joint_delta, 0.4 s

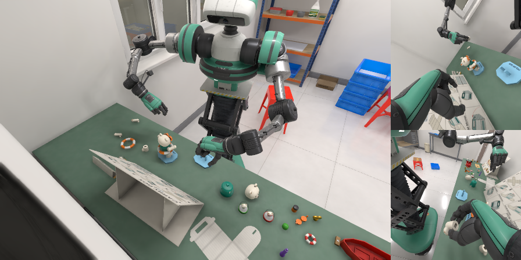R joints -3 85 -9 117 121 -68 -46, 302 -260 992, -35 12 -93, 35 94 -1, 19, tips 15 27 124, 24 61 126, 6 61 125, -10 43 56, -22 42 51. L joints 55 23 -31 69 91 -88 -86, 555 82 1043, 20 -32 -92, 32 91 -25, 31, tips 15 -15 124, 15 -78 126, 6 -44 74, -10 -40 66, -22 -39 59. Torso joints 340. Base. Camera 983 248 1619, -66 -31 -68, -40 92 -2

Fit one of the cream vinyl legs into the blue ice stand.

R737316343480333324705485t501513497i499493498m500494498r500500500l500500500 L500499499498500501499499t500500500i500500500m500500499r500500500l500500500 T501 B500500500
